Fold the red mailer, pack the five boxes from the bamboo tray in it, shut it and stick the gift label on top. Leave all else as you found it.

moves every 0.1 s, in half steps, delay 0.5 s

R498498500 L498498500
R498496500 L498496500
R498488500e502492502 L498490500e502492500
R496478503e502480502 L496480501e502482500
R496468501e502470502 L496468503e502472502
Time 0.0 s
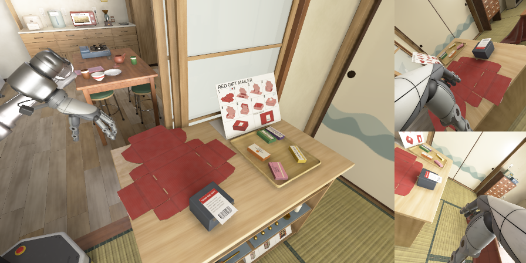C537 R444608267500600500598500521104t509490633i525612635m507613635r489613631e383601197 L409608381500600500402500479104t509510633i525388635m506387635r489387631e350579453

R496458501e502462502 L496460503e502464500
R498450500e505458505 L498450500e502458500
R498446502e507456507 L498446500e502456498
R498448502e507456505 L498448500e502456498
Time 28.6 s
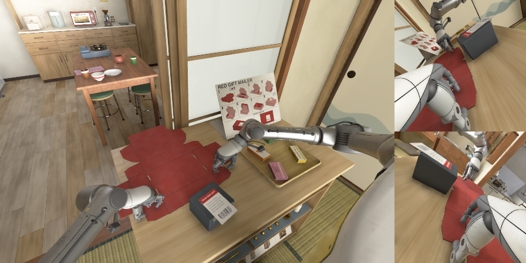C537 R528668396488599495409487461027t515520623i517579624m506547580r489543572e637610381 L455668347511599509423514438025t515478622i517421623m506453580r489457572e420609244

R449494579500508500500 L448494581500488500500
R446498581500508500500 L448498583500486500500t500501500
R446500581502508500500 L448500583500486500500
R448498581502508500500 L448500583502486502500
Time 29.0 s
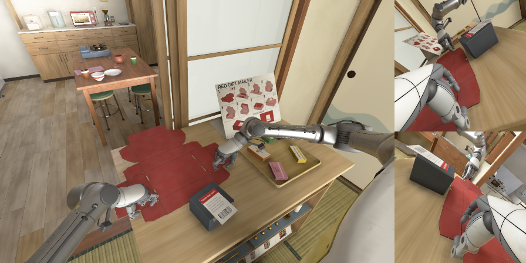C537 R528665398487599494408486462019t516528622i517579624m506547580r489543572e638608383 L451664348511599509423514438023t515476622i517421623m506453580r489457572e418606244

R448500581502510500500e408484522 L448500583502486502500
R446500583502510500500 L448500583500486502500
R446500583504510499500 L448500585500486502500
R449500577504508501500 L451500578501488504500
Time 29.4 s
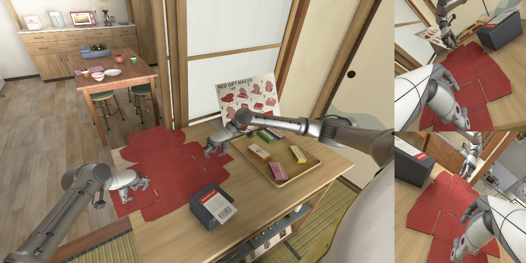C537 R519662414487599494407486467023t515524622i517579624m506547580r489543572e625607388 L440662363511599509428514432024t515477622i517421623m506453580r489457572e419605257

R469500547 L469498549503492504500
hold
R502496500
L503496495
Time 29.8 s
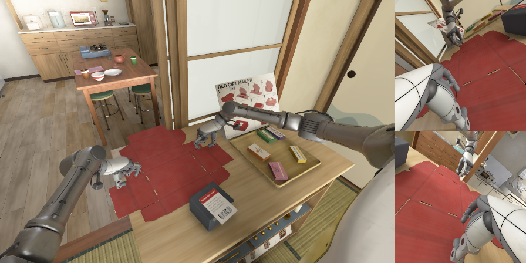C537 R506663433487599495405486473023t515523622i517579624m506547580r489543572e601603393 L428663383511599510435515425024t515477622i517421623m506453580r489457572e425603279

hold
hold
hold
R501512496 L504512499
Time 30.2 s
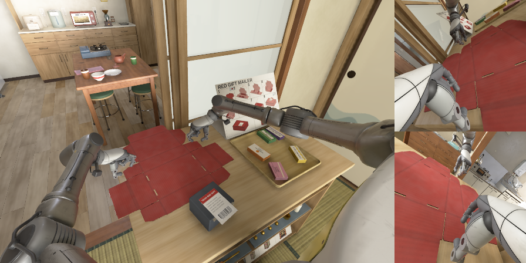C537 R500663442487599496404486476023t515523622i517579624m506547580r489543572e592601393 L422663392510599511439515422024t515477622i517421623m506453580r489457572e428602287

R499524496 L506526501
R499530496 L506530501
R497522496 L504522501
R493510491 L513510504
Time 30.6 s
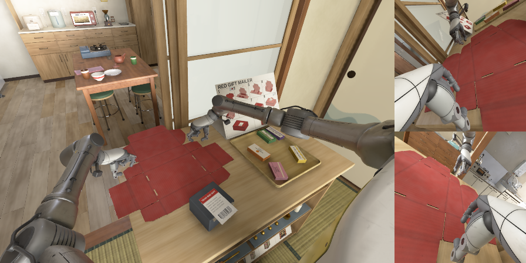C537 R500663442487599496404486476023t515523622i517579624m506547580r489543572e592601393 L422663392509599511439515422024t515477622i517421623m506453580r489457572e428602286

R486500486 L519502507
R488500488t500499501 L515500506
R493500491498502502500 L509500503
R499496492496502511500t501504501 L506494499509500493500t501495500
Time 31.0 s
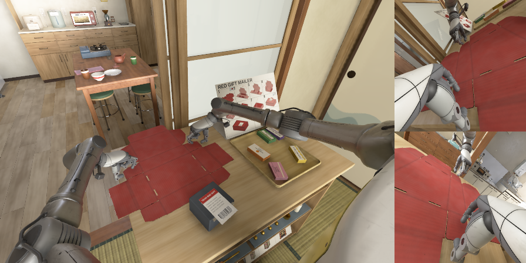C537 R500667442486599496404486476023t515523622i517579624m506547580r489543572e590603392 L423667392509599511439515422024t515477622i517421623m506453580r489457572e430603288

R503488491493500521500t501506501 L506488497518500485500
R505482493492500529500t501507500 L503480493523498480500t501492500e495514483
R503478493492500529500t502508499 L503476493523498480500t502491500
R501476494494500527500t502510498 L503474495522500483500t502490499
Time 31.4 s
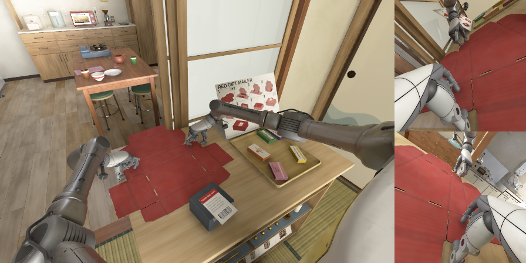C537 R498669441487599497404486476028t514519622i517579624m506547580r489543572e589603391 L425668393509599511439514422028t514481622i517421623m506453580r489457572e431604290

R499476494493500523500t502511498 L508476497518502485500t502489499
R499478492493500521500t502512498 L508478501518500485500t502488498
R497476490493500521500t503513498 L510478500516500485500t502487498
R492474489495500519500t503513498 L514476502514500488500
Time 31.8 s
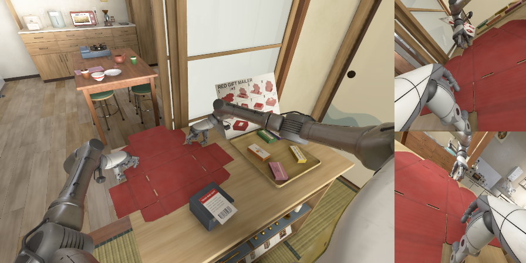C537 R498666440473596493407472477030t514517624i517579624m506547580r489543572e594607390 L425666393518596522441529424029t514482623i517421623m506453580r489457572e430607284

R486472486495500517500t503514498 L519472505514500488500t502488498
R483472484495500517500t503515498 L521472507514500488500t502488499
R479472481495500517500e493504497 L524474511512500488500
R468470475496500515500t502513499 L535470517511500490500
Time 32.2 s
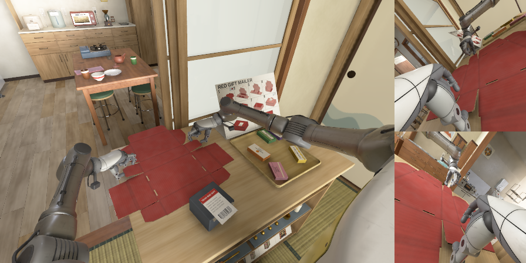C537 R498662440460591490412459478029t514518623i517579624m506547580r489543572e596609389 L425662393526591533444542429029t514482623i517421623m506453580r489457572e430608282

R454470467496500513500t501508501 L546468525509500493500
R450472465t499495502 L551472531507500495500t500500501
R447486460t498491502 L557486532t500502501
R445508460t498490501 L560506533t499503501e521506531
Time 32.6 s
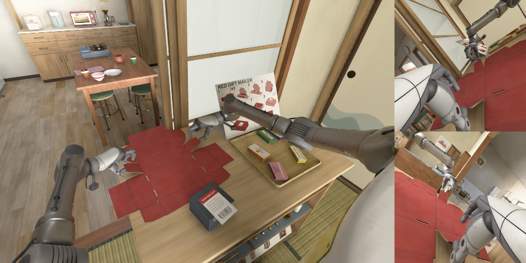C537 R497655439449585487417447479024t515523620i517579624m506547580r489543572e598610388 L427655394533585542448553434022t516475621i517421623m506453580r489457572e430611280

R448524463 L558522534t499504500
R452536467 L549536529t499504500
R459544470 L546546525t499504500
R466544477 L538546521
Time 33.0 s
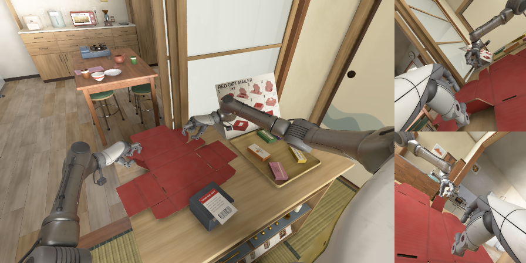C537 R487650433444581485421442480016t516531621i517579624m506547580r489543572e595612387 L436650400537581546450559436016t516470622i517421623m506453580r489457572e433613282

R473538482 L529540518t500502500m500500501
R484522488 L516522510t500502500
R499502496 L504508501i500504499
R527464516e525484518 L477466483
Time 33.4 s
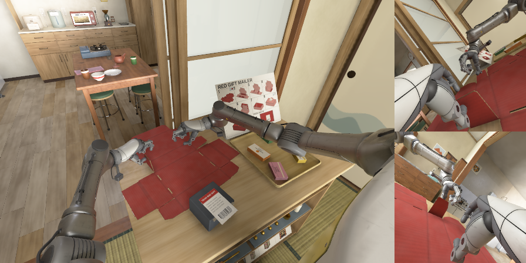C537 R476656426444581485421442481024t515523622i517579624m506547580r489543572e587616384 L447655407537581546450559437021t516475622i517421623m506453580r489457572e438616288

R553432528502500498500e553474530 L454432465498500502500
R576428535503500493500e568468534 L437428445495500505500
R590446533504500487500 L433446431489500508500
R599474527505500477500 L433476421482500513500e445462444
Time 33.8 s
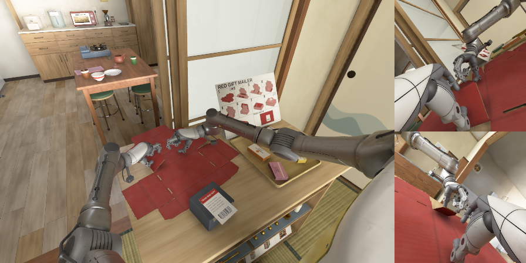C537 R471663423443581485421441481024t515523622i517579624m506547580r489543572e582617381 L452662410537581546450559437023t515476622i517421623m506453580r489457572e442617291

R604496518506498471500 L438496414477502520500
R606514508507492469500 L447514407475508522500
R605524500510486470500 L457524403475514520500
R604532490510478472500 L467534402477522520500
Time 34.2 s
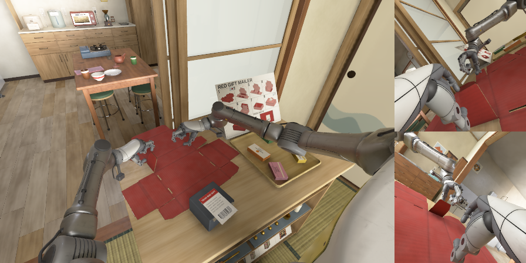C537 R480653428445583487420444480024t515523622i517579624m506547580r489543572e593613386 L444652404535582545449557436024t515478622i517422623m506453581r489457572e435614284

R603538484508474472500 L473538401481526519500
R600542481508472474500e533480505 L477542400481528519500
R592538482509472476500 L478538408482526517500
R561524487506482485500 L485524440487518510500
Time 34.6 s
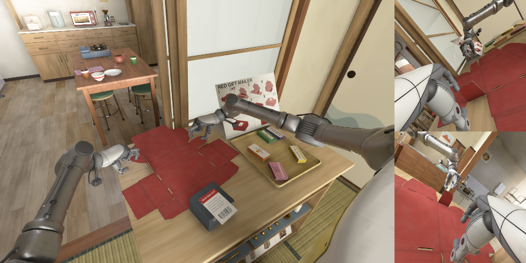C537 R502652432461592490411460476024t515523622i517579624m506547580r489543572e609607390 L430651387525592532442540429024t515478622i517422623m506453581r489457572e424607271

R523508494501492492500
hold
L502500500
hold
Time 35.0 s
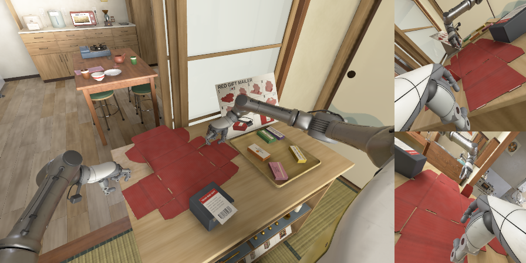C537 R523660430481598492411479460024t515523622i517579624m506547580r489543572e620603391 L424659366515598515427521435024t515478622i517422623m506453581r489457572e419604261

R502498498
hold
L504498497
hold
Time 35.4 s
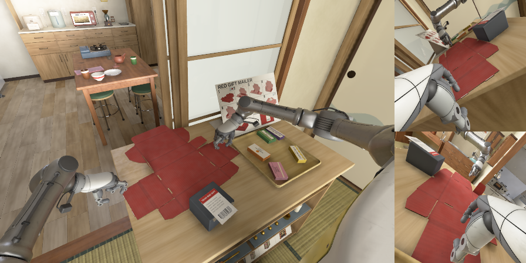C537 R531663429488599493413487452024t515523622i517579624m506547580r489543572e622602391 L421663358512599509421515440024t515478622i517422623m506453581r489457572e418603259

hold
hold
R510498472 L541498490500498500500e498500484
R520498448 L582498479500494500500
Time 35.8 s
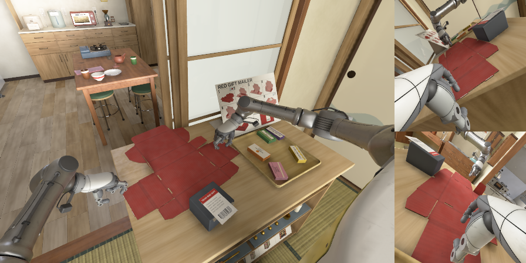C537 R531663429489599493413487452024t515523622i517579624m506547580r489543572e622602391 L421663358512599509421515440024t515478622i517422623m506453581r489457572e418603259

R528498435500502502500 L605496474500492500500
R528496435 L605496474500492500500
R526498435 L605500474500494500500
R523500438 L603500474500492500500
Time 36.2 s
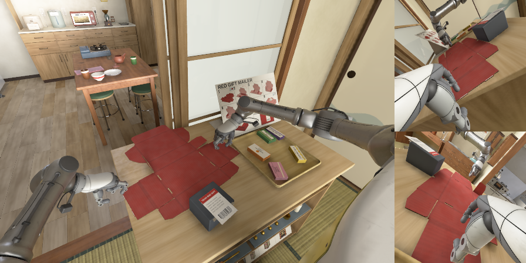C537 R531663429489599493413487452024t515523622i517579624m506547580r489543572e622602391 L422663358512599509421515440024t515478622i517422623m506453581r489457572e418603259

R520506444 L602498476502492498500
R515512455 L600500477502494498500
R510516472 L584510479502494498500
R502520488 L563518486
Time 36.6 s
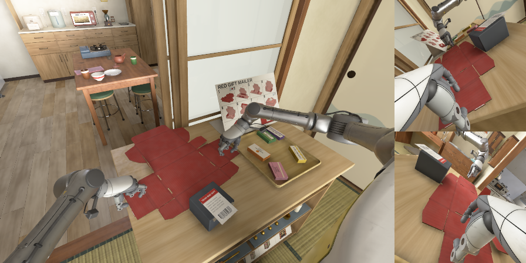C537 R537662416488599494413486453024t515523622i517579624m506547580r489543572e634603387 L443662353511599509424514436024t515478622i517422623m506453581r489457572e418604250

R499522494 L536528495500498500500
R497520496 L516530500
R493510493 L511520504
R488502488 L511506506
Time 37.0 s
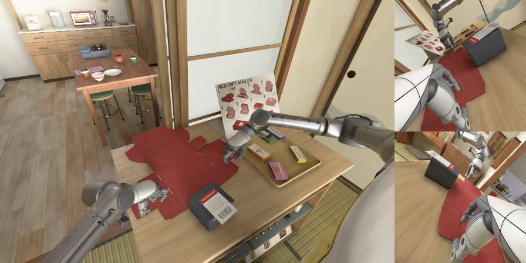C537 R540664406488599494413486453024t515523622i517579624m506547580r489543572e642604383 L463663349510599510428514432024t515478622i517422623m506453581r489457572e420609244

L511500504
R495500495500502500500 L502500502t500498500
R490500489500504500500 L490500500502502500500
R481500483500504500500t501503501e492502503 L477500497502504500500t501496500
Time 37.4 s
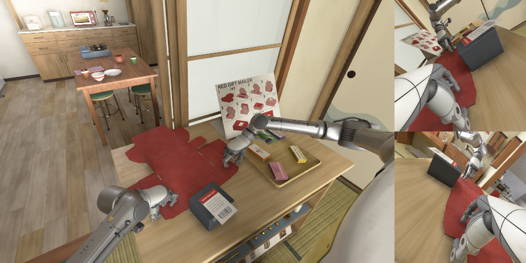C537 R540669405488599493413486453024t515523622i517579624m506547580r489543572e642606382 L470668348510599509429514431024t515478622i517422623m506453581r489457572e423614243

R476500477500504500500 L469500495500506500500t501496501
R474502478500506500500t501505501 L467500495500506498500t501495501
R476502477498506502500t501506500 L467500495500506498500
R476502477498506502500t501507500 L469500495500506500500
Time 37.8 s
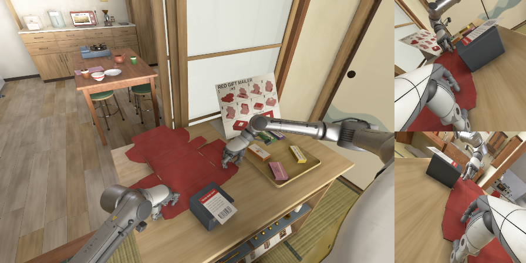C537 R538669403488599494412487454027t515520622i517579624m506547580r489543572e641607382 L471668349510599510428514432026t515480622i517422623m506453581r489457572e424615244

R476504477t502508500 L469502497500506500500t501496500
R474504478500506502500t502509500 L469502497500506500500
R474504476500506502500t502510499 L469502495500506500500
R478504477498506502500 L469500495502506500500
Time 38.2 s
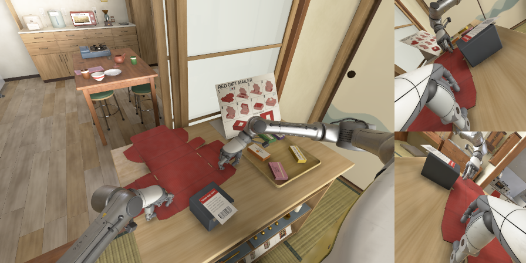C537 R534668400489599494411487457028t514518623i517579624m506547580r489543572e640607382 L465668348511599509426514434025t515478622i517422623m506453581r489457572e422612244

R492504487t502511499 L474500492
R504498501t502510499 L481496493t501496500
R504476516 L483474505
R495454531500502500500 L486448524498500500500
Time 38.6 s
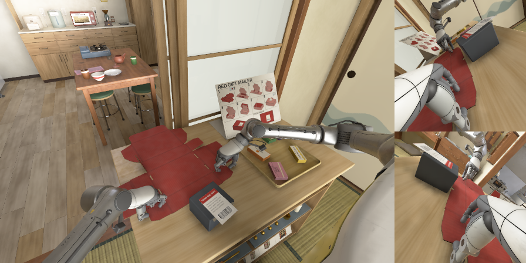C537 R530668397488599495409487460028t514519623i517579624m506547580r489543572e639609382 L458668347511599509424514437024t515478622i517422623m506453581r489457572e420609244

R478454554500504502500t500497500 L507448558496500503500t500502500
R463472574499508504500t499494501 L529466587495500505500
R453488588499510504500t499493501 L544478603495500507500t500503500
R449492591499512506500 L547480606495498509500
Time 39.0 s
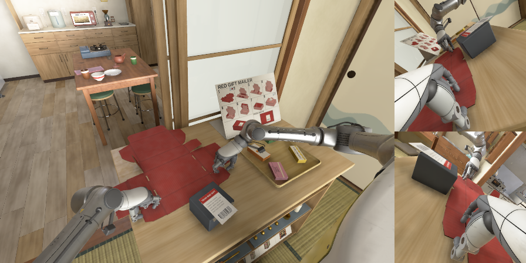C537 R529668396487599494409486462019t516528622i517579624m506547580r489543572e638610381 L453668346511599509422514439022t515475622i517422623m506453581r489457572e419607243

R451492588499512506500 L548480604495498509500
R451492588501510506500 L548480602497500509500
R451492588501510506500 L546488600497500509500
R449494587501512506500 L543500595497498507500
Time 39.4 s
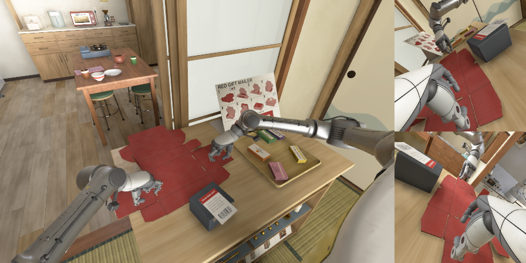C537 R523661408485599494407484466021t516526622i517579624m506547580r489543572e633607385 L455660359509599506422511438022t515476622i517422623m506453581r489457572e419605254

R446502585501514506500 L530536564499498504500
R445510577501512504500 L515562530501500504500
R463508546502508502500 L503554504
hold
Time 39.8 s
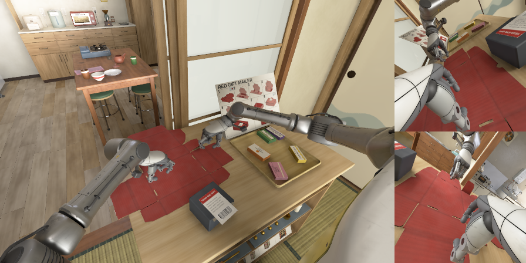C537 R512660427481598494406480473024t515523622i517579624m506547580r489543572e618607390 L465656381504600502422505438024t515477622i517422623m506453581r489457572e425604278

hold
hold
hold
hold
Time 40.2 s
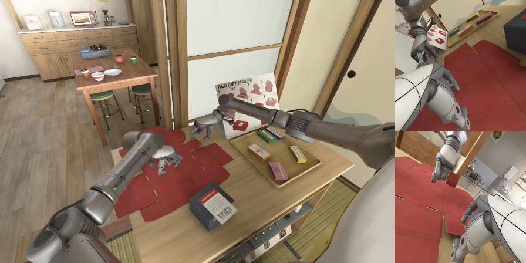C537 R501661444477597493405476481024t515523622i517579624m506547580r489543572e598604392 L470665393501600500422501437024t515477622i517422623m506453581r489457572e434606293

L498500500
R499498496 L498500500
R499498496
hold
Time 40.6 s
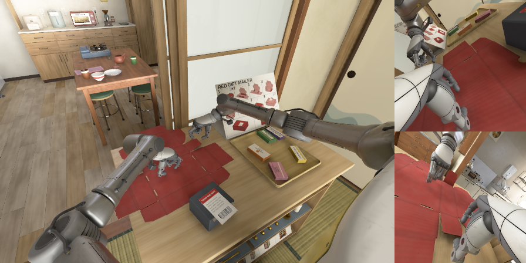C537 R501661445477597495405476481024t515523622i517579624m506547580r489543572e595603392 L470666393501600501422501437024t515477622i517422623m506453581r489457572e435607293

hold
R499518496498500510500 L499506496
R495536493497500519500 L499512496e505500505
R488532486497500521500 L502516498e505500505
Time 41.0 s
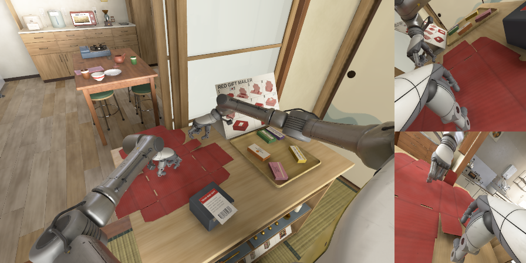C537 R500662445477597495405476481024t515523622i517579624m506547580r489543572e594604392 L469666393501600501422501437024t515477622i517422623m506453581r489457572e435607293

R481508483498500516500 L500514498
R479494481496502515500
R479490481496502517500 L499506496
R481482481495500523500e495510493 Li500500501
R483466484494500529500
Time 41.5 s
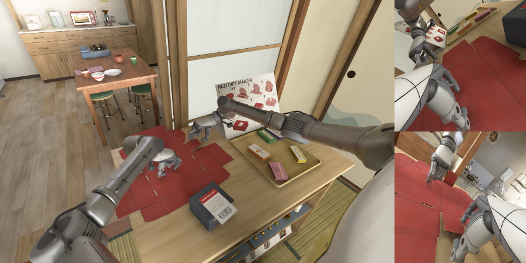C537 R500665444471595494406470481024t515523622i517579624m506547580r489543572e593606390 L469667393501600501422501437024t515477622i517422623m506453581r489457572e435607293

R484454486494500527500
R479450481495500521500
R468452475498500512500 Lt500500501i500499501
R459460470
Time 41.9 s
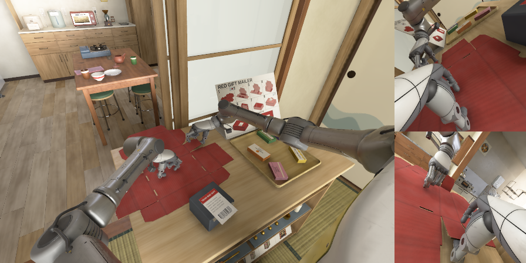C537 R495666441460591492410459483024t515523622i517579624m506547580r489543572e592610388 L469669393501600501422501437024t515477622i517421623m506453581r489457572e436607293

R452472467
R450484465t501502499
R450500465 Li500499501
R450510465
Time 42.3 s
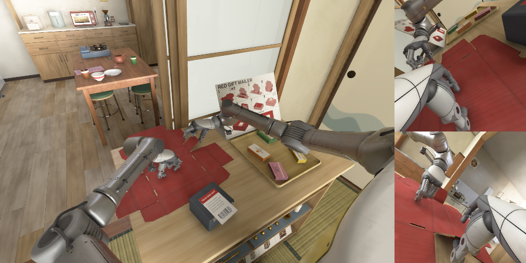C537 R491658438444582489419443485025t515522623i517579624m506547580r489543572e594613387 L469669393501600501422501437024t515477622i517422623m506453581r489457572e436607293

R455524469e460506490
R461534472e460506488
R472542478
R483544484
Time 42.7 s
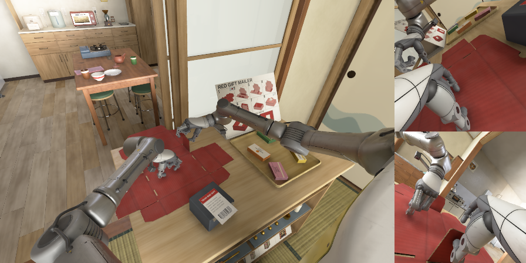C537 R481652432443581488420442485025t515522622i517579624m506547580r489543572e593614386 L469669393501600501422501437024t515477622i517422623m506453581r489457572e436607293

R493530493t500500501 Li499499502
R502506498
R526468514
R553438530502500498500 Lt500501501
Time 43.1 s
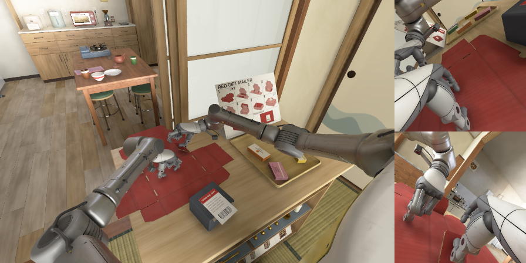C537 R471658425443581488420441485024t515523622i517579624m506547580r489543572e584616383 L469669393501600501422501437023t515477622i517421623m506453581r489457572e436607293

R579430540503500493500t500499500
R593446536502500486500e576464535 L499502496
R602474529503498477500e576458533 L499478496i500498501
R606496518505496469500e573460525 L495450495
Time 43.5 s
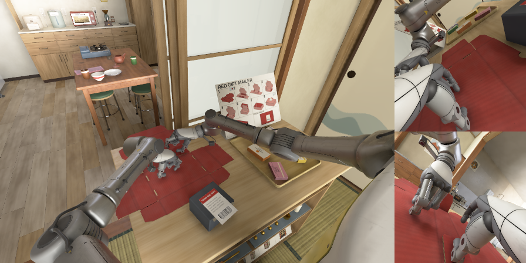C537 R470662424443581488420442485023t515524622i517579624m506547580r489543572e584617382 L469668393501600501422502437023t515477622i517422624m506453581r489457572e436607293

R610512505507490467500e563468517 L477436481502500498500i500500499
R608522493510482470500e552474510 L456448462503500495500t500500499
R604532482508474472500 L435472447503502495500i500501499
R602536476508470474500 L422490439503502493500
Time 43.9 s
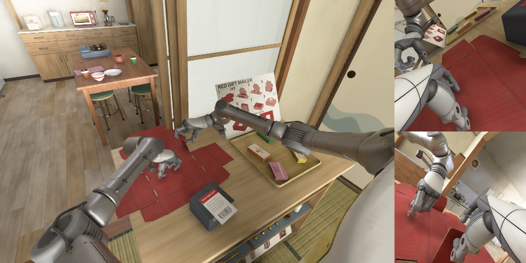C537 R484651431447584490417446484024t515523622i517579624m506547580r489543572e597612387 L469668393501600501422501437023t515477623i517422624m506453581r489457572e436607293

R601540474508468474500 L415500436503502493500
R595538475507468477500 L415502436505502493500
R562524484504478483500 L417502436505502493500
R525508492 L417502436503502493500
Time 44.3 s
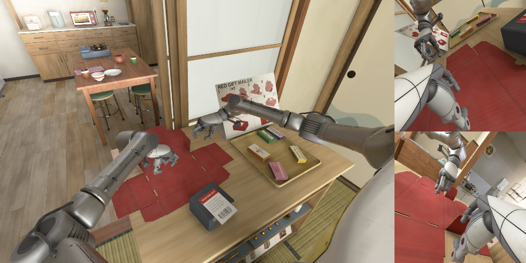C537 R507654434467594492409466476024t515523622i517579624m506547580r489543572e612606391 L465658390502600502422503437025t515478623i517421624m506453581r489457572e430603288

L415504436503502493500
L416508438503502493500
L420520441
L427530448
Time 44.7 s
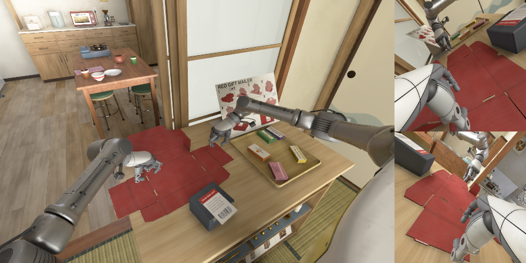C537 R528662429484599493412483456024t515523622i517579624m506547580r489543572e622603391 L448657378506600505421508439024t515478622i517421624m506453581r489457572e422602274

L454524467
L484510486
hold
hold
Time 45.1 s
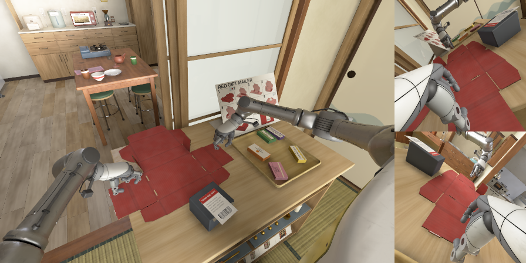C537 R531663429488599493413486452024t515523622i517579624m506547580r489543572e622602391 L431659365511599509421514440024t515478622i517421624m506453581r489457572e418601262

hold
hold
L502496500
L504496499
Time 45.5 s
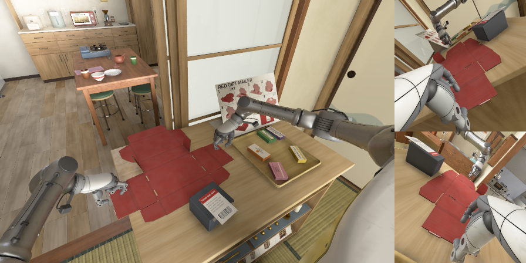C537 R531663429488599493413486452024t515523622i517579624m506547580r489543572e622602391 L421663358512599509421515440024t515478622i517421624m506453581r489457572e418602259

Le499496508
hold
R502498498
hold
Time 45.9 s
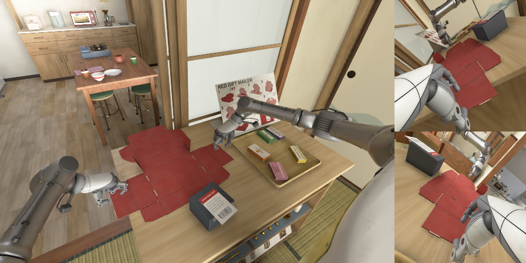C537 R531663429488599493413486452024t515523622i517579624m506547580r489543572e622602391 L421663358511599508421514440024t515478622i517421624m506453581r489457572e418602259

R502506498 L502506500
R499520496 L504520501
R497528496 L504528501
R497526496 L502526500
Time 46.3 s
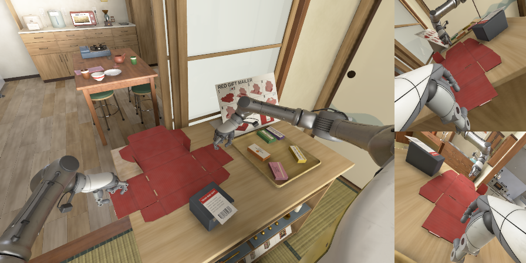C537 R531663429488599493413486452024t515523622i517579624m506547580r489543572e622602391 L422663358511599508421514440024t515478622i517421624m506453581r489457572e418601259

R495518495 L507516503
R486508488 L517506507
R484500486 L520500509
hold
R495500495497500507500 L504496501503502495500t501495500
